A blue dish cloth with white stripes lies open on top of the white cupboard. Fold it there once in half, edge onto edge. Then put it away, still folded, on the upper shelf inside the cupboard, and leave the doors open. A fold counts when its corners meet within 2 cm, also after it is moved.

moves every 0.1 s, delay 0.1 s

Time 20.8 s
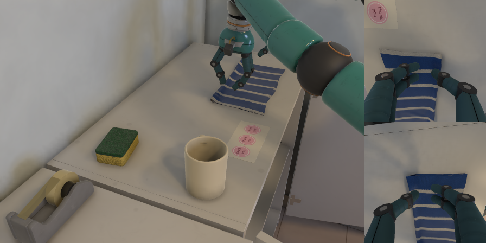C532 R555604515493600504590508457021t500480645i512518647m488519647e633557498 L529604461492600504411492544021t500520645i512481646m488481647e559564391

L500500500
Rt500496500i500504500m500504500e499503502 L500502500t500504500i500495500m500495500
R498504501t500495500i500506500m500505500 L498505501500499499500t500505500
R496510503i500505500e496509503 L496510501499499499500
R493515504e495513503 L495516501499500498500i500498500m500498500
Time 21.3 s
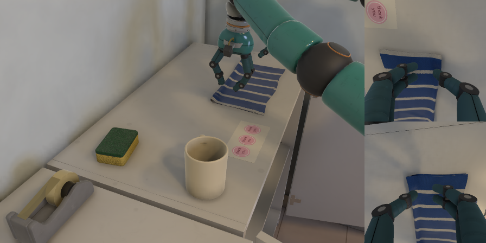C532 R555605515493600504590508457029t500477645i512522647m488522647e632558499 L528605461493600504410492543029t500524645i512478647m488478647e559564391

R492518504500500501500t500499500e494519506 L494518501499500498500
R494516502m500501500 L495517500
R498514502 L498514500
R499511500 L499511499500499500500
R500510500 L500510500
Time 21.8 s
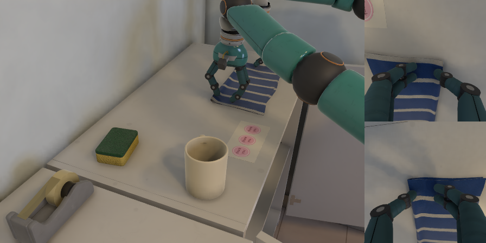C532 R552614517492600504590509457032t500475645i512524647m488524647e630565501 L526614461495600502410495543031t500525645i512476647m488476647e558569393

R501506500 L501506500500500499500
R503502499500499499500 L503503499
R505502498499499497500 L505503498499500499500m500499500
R507502496498500496500 L507503496499500498500i500497501
R509502496498500496500i500502501 L510503496499500498500
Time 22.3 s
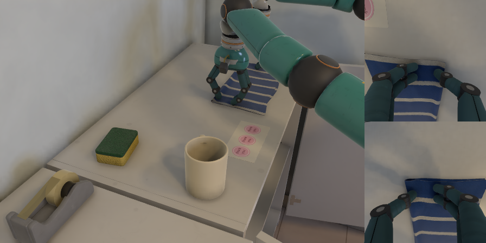C532 R554616516495600503590506457030t500475645i512523646m488523646e631565501 L528615460497600501410496543029t500525645i512479646m488478646e556570391

R510502496498500496500m500502501 L510503496499500498500i500496502m500497501
R508502496499500497500i500503501 L509503496499500498500i500495502
R506502497499500497500 L507503497499500498500m500496501
R504502498 Li500495502
L502503500i500494502
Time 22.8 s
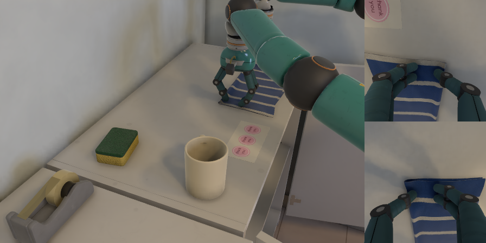C532 R558616514500600500590500457031t500475645i512523646m488523647e632565502 L532615458500600500410500543030t500525645i512478646m488476646e553569388

Ri500503501m500502500
Rt500499500
Rt500503500i500497500m500496500 Lt500496500i500501501m500503500
R500503500t500504500i500495500 Lt500495500i500504500m500505500
Rt500504500m500495500 Li500504500
R500504501t500504500i500496500m500495500 Lt500495500i500505500m500505500
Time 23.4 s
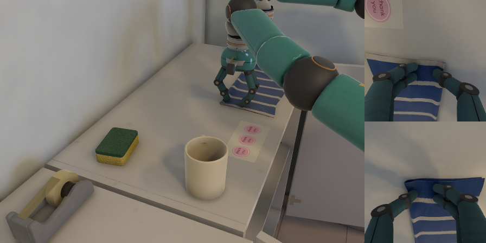C532 R558616513500600500590500457027t500478645i512521646m488522647e632565502 L532615458500600500410500543026t500522645i512479646m488478647e553569387

Rt500504500i500496500m500495500 Lt500495500m500505500
Rt500504500i500496500m500495500 Lt500495500i500504500m500505500
Rt500504500i500496500m500495500 Lt500495500i500504500m500505500
Rt500504500i500496500m500495500 Lt500495500m500505500
Rt500504500m500496500 L499503501t500495500i500503501m500504500
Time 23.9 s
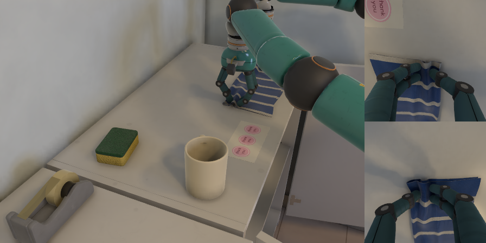C532 R558616513500600500590500457014t500483645i512515646m488515646e632565502 L532615458500600500410500543013t500515645i512485646m488485646e553569387

Rt500504501i500497501m500496501 Lt500495500i500503501m500504500
Rt500504501i500497501m500496501 Lt500495500i500503501m500504500
Rt500504500i500496500m500495500 Lt500495500i500504500m500505500
Rt500505500i500495500m500494500 Lt500495500i500504500m500505500
R500504501t500505500i500495500m500494500 Lt500499499i500505500m500506499
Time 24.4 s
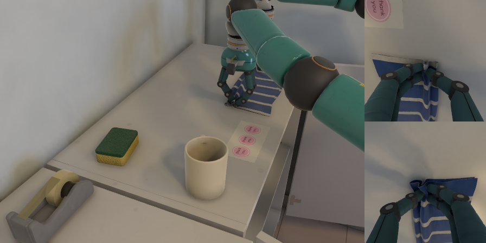C532 R558616513500600500590500457004t500489646i512510647m488509647e632565502 L532615458500600500410500543003t500510646i512489646m488489647e553569387

R500503501t500505500i500495500m500494500 Lt500499499i500505500m500504499
R500500501t500500499i500494500m500493499 L500500501i500506500m500501499
R500496501i500493500m500497499 L499495501i500506500
R499488500i500493499 L500488501i500506499
R499482499t500509497i500496497m500494497 L501483501t500497499i500503499m500501500
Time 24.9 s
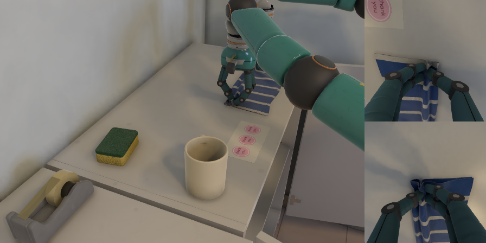C532 R558615514501600500590499457000t500488646i512505648m488505648e632565502 L532614458500600500410500543001t500510646i512493648m488491647e553569388

R500484499t500514495i500494496m500491496 L500484500t500493497i500505497m500505498
R500490500t500517494i500492495m500489495 L500489500t500488495i500508496m500508497
R500495500t500515493 L500494501t500486494i500510495m500510496
Re499502501
R500499500
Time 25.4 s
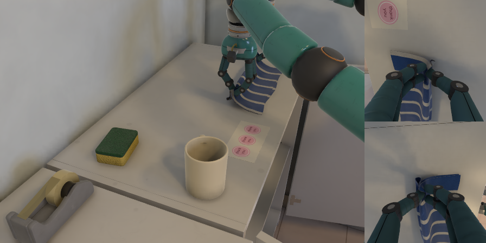C532 R558608513501600500590499457000t500490646i512505647m488505648e631562500 L532607458500600500410500543000t500509646i512494647m488492646e557566390

hold
hold
hold
R503498497 L503497498
R507494494501500501500 L506494495500500501500
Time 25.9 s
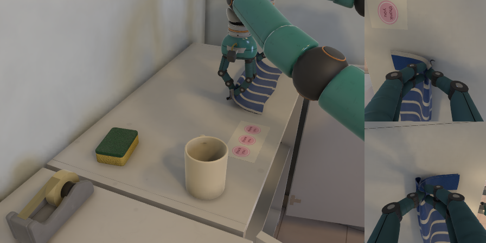C532 R558608513501600500590499457000t500490646i512505647m488505648e631563500 L533607458500600500410500543000t500509646i512494647m488493646e557566390

R511489491 L511488491
R515484487502500502500 L515484488500500502500e490483481
R520479483502501502500 L520479484499500503500e493477479
R525475480503501502500 L524475481499500503500e494478478
R528474477503500503500 L527474479499501503500e496479478
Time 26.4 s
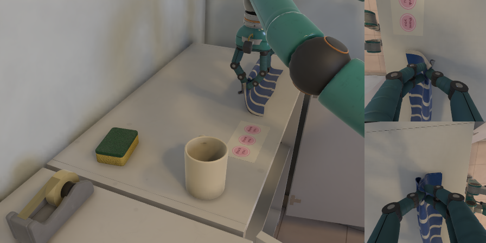C532 R566599506498600503590504456000t500490646i512505647m488505648e640559503 L541599452496600499410496543000t500509646i512494647m488493646e552558381

R529475475503500503500 L529476477499501504500
R532480474503501502500 L532480476499500504500
R534486473504501501500 L534486474499500504500
R535493472504500500500 L536493473499500504500
R535500471504500499500e518505506 L536500473499500505500
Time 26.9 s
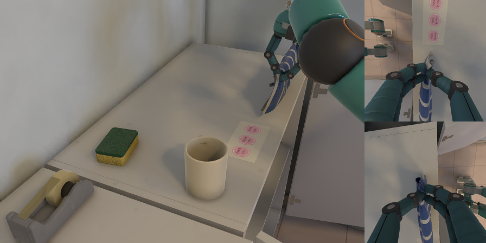C532 R584588492493599511589511456000t500490646i512505647m488505647e655557506 L558588438487599499411489544000t500509646i512494647m488493646e550547369

R534509472504501499500 L535509473499499505500
R532518475504501498500 L533518475499499505500
R525529480504500498500 L526529480499500505500
R518538485504500498500 L519538486499500505500
R509543492503501497500 L511544492500499504500e491519510
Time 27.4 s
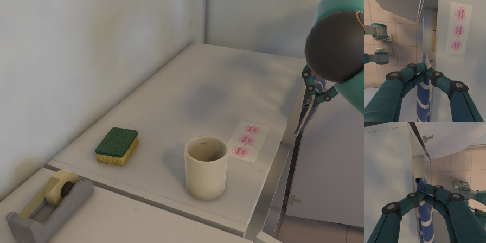C532 R600598479495598520589514457000t500490646i512505647m488505647e663559508 L574598425476597498412479543000t500509646i512494647m488493646e550543362

R503545497503501497500 L505546497500499504500e490524514
R500546499503500498500 L501546500500500504500e493523515
R500546501503500499500 L501546502500500504500e497518515
R501546504502500499500 L501546504501500504500e499519517
R501545506502500499500 L501546506501500504500e500521519
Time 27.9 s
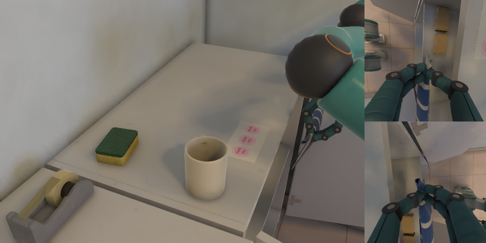C532 R602624478499596526589513457000t500490646i512505647m488505647e662563510 L576623425468595498414472542000t500509646i512494647m488493646e547553370

R501545508 L502546508501500504500
R501545509501500501500 L502545510501500504500
R501544512 L502544512502500504500
R501543514501500502500e497514503 L502544514502500504500
R502542516e501515505 L502543516502500504500
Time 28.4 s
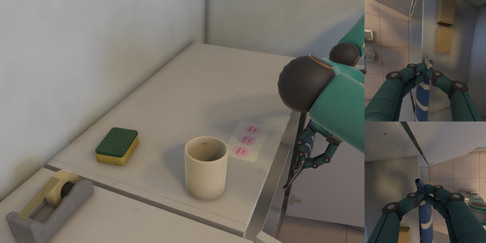C532 R603649483499596529589513457000t500490646i512505647m488505647e659568511 L577648430461592500416464541000t500509646i512494647m488493646e549566382

R503542518501500502500 L502542517502500504500
R502540518501500503500 L502541517502500504500
R502538516 L502539516502500504500e516525520
R502532514500500502500 L502533513502500503500
R502526511 L502526511502500502500
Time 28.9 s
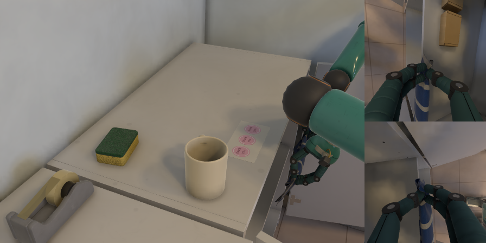C532 R604671493496595530589517457000t500490646i512505647m488505647e658574513 L578671439454589503419457540000t500509646i512494647m488493646e556582394

R501518507 L501518507
R500511505501500501500 L501511505501500501500
R500506502 L500506503
hold
hold
